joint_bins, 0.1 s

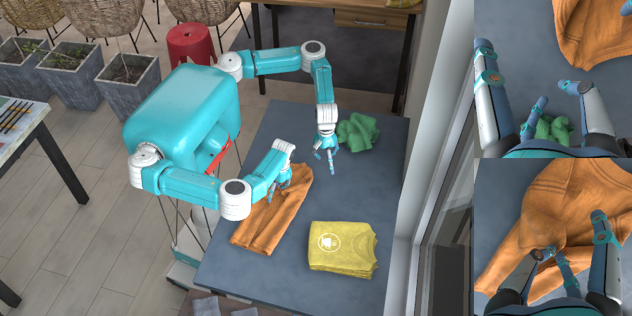R joints 91 19 -86 94 97 -73 93, 350 35 61, -14 6 -99, 99 -4 -14, 0, tips 0 -3 125, 75 0 122, 0 10 126, -76 0 122. L joints 77 55 -73 103 -92 84 -79, 461 206 95, 0 -2 -100, -80 -61 1, 27, tips 0 20 123, 96 0 109, 0 -20 123, -96 0 109. Torso joints 413. Base. Camera 841 -870 1369, -40 54 -74, 87 48 -12

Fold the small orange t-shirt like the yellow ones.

128 127 128 127 127 128 126 0 128 128 128 128 128 128 128 128 128 128 128 128 128 128 128 128 128 128 128 54 128 128 128 128 128 128 128 128 128 128 128 128 128 128 128 128
